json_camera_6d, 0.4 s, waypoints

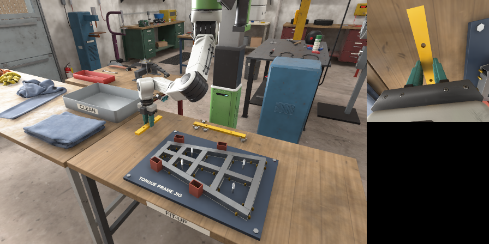R -191 9 1180, 1 86 50, 87 24 -43, 28. Base. Camera 658, -1 -87 -50
{"arm": {"position": [-0.191, 0.009, 1.180], "rotation": [0.492, -0.441, 0.751, 0.871, 0.240, -0.429], "gripper": 0.028}, "base": [0.000, 0.000, 0.000]}

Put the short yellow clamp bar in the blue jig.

{"arm": {"position": [-0.146, -0.003, 1.103], "rotation": [0.492, -0.441, 0.751, 0.871, 0.239, -0.430], "gripper": 0.000}, "base": [0.000, 0.000, 0.000]}
